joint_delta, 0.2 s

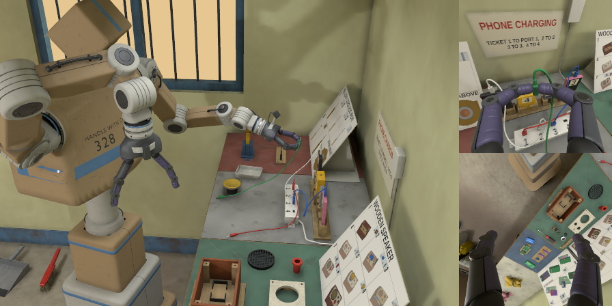R joints 145 31 -116 107 -84 45 107, 342 -259 1251, 0 0 -100, 64 77 0, 126, tips 0 -74 146, 0 74 147. L joints 1 33 15 98 -27 -23 130, 540 472 1045, 95 -1 -31, 0 -100 3, 5, tips 0 11 129, 0 -11 131. Torso joints 612. Base. Camera 858 -1057 1854, -32 82 -48, 93 36 -1

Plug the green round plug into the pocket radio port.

R499501500501501500501500i500500500 L585428413389680447378495t500486490i500523484 B500500500
